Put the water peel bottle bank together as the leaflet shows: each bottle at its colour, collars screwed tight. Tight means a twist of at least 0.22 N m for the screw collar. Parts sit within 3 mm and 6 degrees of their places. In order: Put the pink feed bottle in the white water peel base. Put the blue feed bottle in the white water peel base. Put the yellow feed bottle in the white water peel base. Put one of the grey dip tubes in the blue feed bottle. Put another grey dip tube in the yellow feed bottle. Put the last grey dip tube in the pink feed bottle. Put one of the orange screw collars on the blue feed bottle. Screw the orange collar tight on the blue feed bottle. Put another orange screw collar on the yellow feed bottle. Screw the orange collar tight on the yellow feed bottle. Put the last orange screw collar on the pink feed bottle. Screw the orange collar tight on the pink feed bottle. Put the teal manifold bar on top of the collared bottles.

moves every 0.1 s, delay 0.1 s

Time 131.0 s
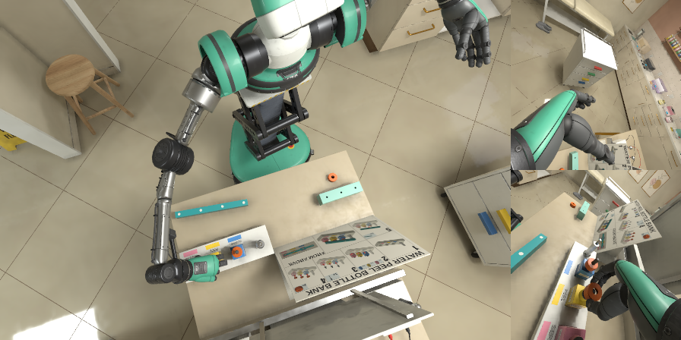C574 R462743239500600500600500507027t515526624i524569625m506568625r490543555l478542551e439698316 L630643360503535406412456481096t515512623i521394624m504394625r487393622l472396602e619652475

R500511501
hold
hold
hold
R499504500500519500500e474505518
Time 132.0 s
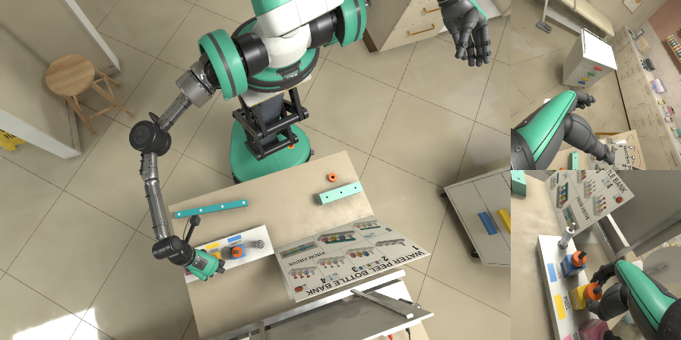C574 R462747240500600500581500441027t515526624i524569625m506568625r490543555l478542551e420698330 L630643360503534406412456481096t515512623i521394624m504394625r487393622l472396602e619652475

R501504502500544500500
R501504502500544500500
R500504502501544500500
R500504502501547500500
R500504501501551500500
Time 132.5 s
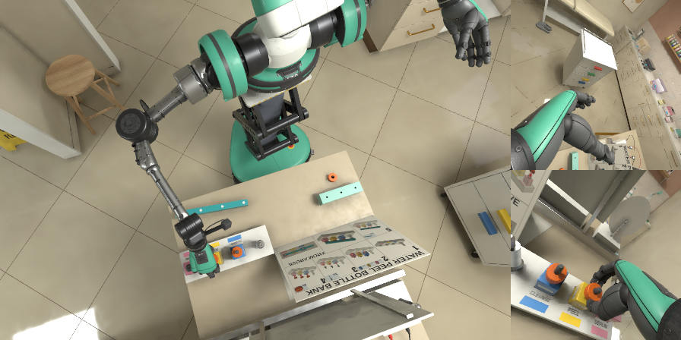C574 R462747240500600500516500401027t514526624i524569625m506568625r490543555l478542551e413690336 L630643360503534406412456481096t515512623i521394624m504394625r487393622l472396602e619652475

R501503501500553500500t504528490m500487495
R500503501500553501500
R500502500501553501500
R501502500501549501500t503520494i498488497m499491497
R501502501501533501500t500506499i499497500m499497500
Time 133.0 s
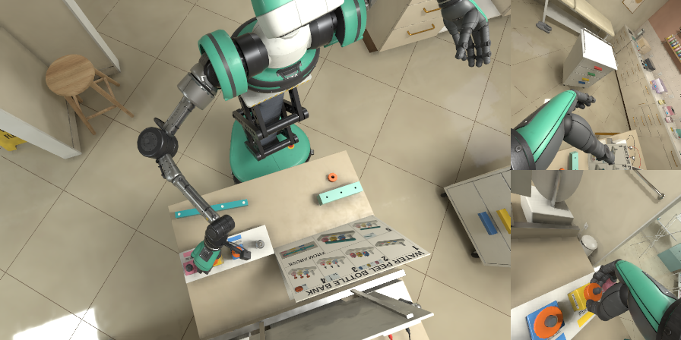C574 R462747240501600499426500433028t514526624i524569625m507568625r490543555l478542551e428705325 L630643360503535406412456481096t515512623i521394624m504394625r487393622l472396602e619652475

R501502501501511501500t499500500i500501500m500501500
R499501501501482501500t500499500i500501500m500501500
R499501501501460500500t500499500i500502500m500502500e466479519
R499500501500449500500t500498500i500502500m500502500
R500500502500447500500t500493500i500506500m500507500r500499502l500499501
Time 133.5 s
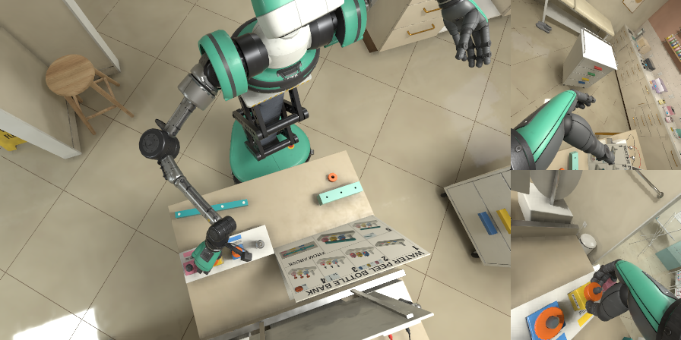C574 R462747240500600500444500417033t514523624i524572625m506571625r490543555l478542551e425704327 L630643360503535406412456481096t515512623i521394624m504394625r487393622l472396602e619652475

R500500501500447499500t500492500i500507500m500508500r500498504l500499504
R500499500500448499500t501494500m500505500r500496505l501497504
R500498499499451499500t501498500i500501500m500501500r500498506l501499505
R499498499499454499500i500499500r500499503
R499498499499455499500r500500502l501500503
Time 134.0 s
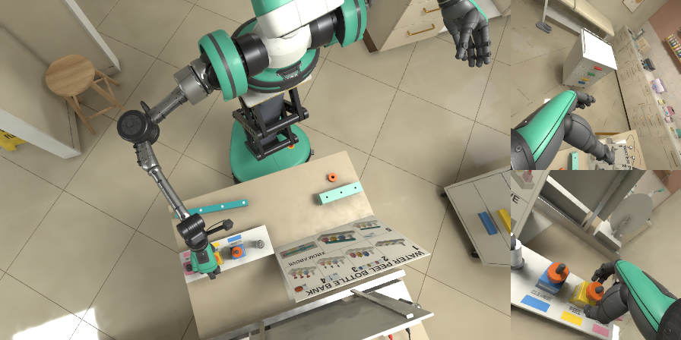C574 R462748240499600501530501405047t515516624i524578625m506578625r490540562l478539556e413691336 L630643360503534406412456481096t515512623i521394624m504394625r487393622l472396602e619652475

R500498499499455499500r500500502l501499502
R500498498499454499500l500500502
R500499498500452499500r500500502
R500500499500449500500r500500502l500500501
R501500499500448500500
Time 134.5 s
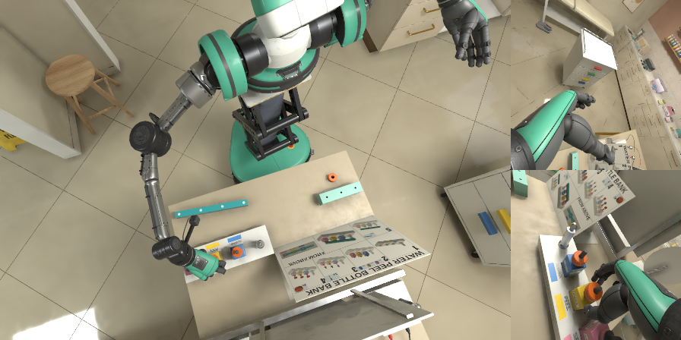C574 R462747240500600500594500465046t515516624i524577625m506578625r490540565l479539559e424701327 L630643360503535406412456481096t515512623i521394624m504394625r487393622l472396602e619652475

R501499499500454501500
R502498500500470501500
R501498501500487501500t500504500i500496500m500497500
R499499502500498501500t500509500i500490500m500491500
R498500501500509501500t500512500i500488500m500488500
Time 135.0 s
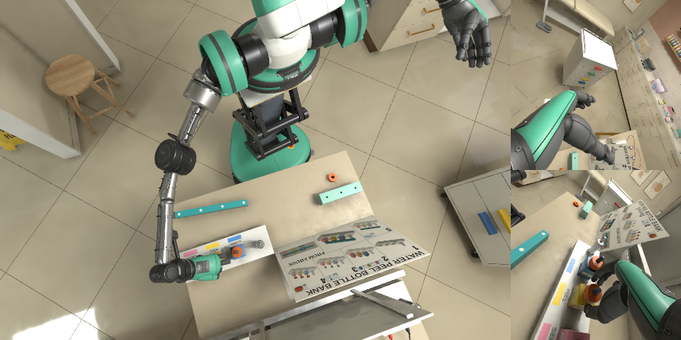C574 R463747240501600500599499510042t515518624i524575626m506576625r490540566l479539560e440699316 L631643360503535406412456481096t515512623i521394624m504394625r487393622l472396602e619652475

R498502500500528501500t500505500i500498500m500495500e465506523
R498503500501544500500t501508498i499497499m500498499r500501499l500500499
R499502502501551499500t502521494i498491497m499493497r500500497l500500497
R500501502500551499500t504530489i498484495m499486494l501500497
R501501501499548499500t504528490r500500497
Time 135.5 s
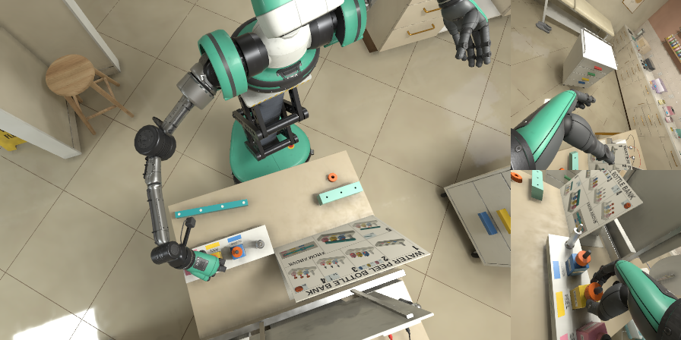C574 R462747240499600501587501451028t514526624i524569625m506570625r490540564l479539558e423700328 L630643360503534406412456481096t515512623i521394624m504394625r487393622l472396602e619652475

R501501501499545499500t504529490i498482495m500484494r500500497l501501497
R501501501500544499500r500500497
R501501501500544500500r500500497l500500498
R501501501500545500500t505530489i497484495r500500497l500500498
R500501500500548500500
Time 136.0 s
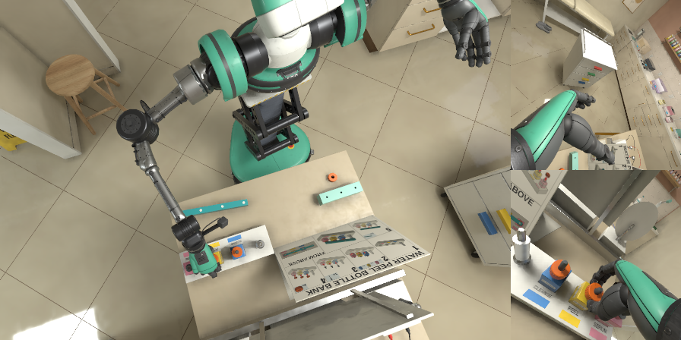C574 R463747240500600500519500402027t513526624i524567625m507570625r490540559l479540554e413691336 L630643360503535406412456481096t515512623i521394624m504394625r487393622l472396602e619652475

R500501499500551500500e516522486
R500501499501553501500t506530489i498484495r500501498l500501499
R500500499501553501500
R500500499501553501500
R500500500500544501500t503517495i499491497m499491497
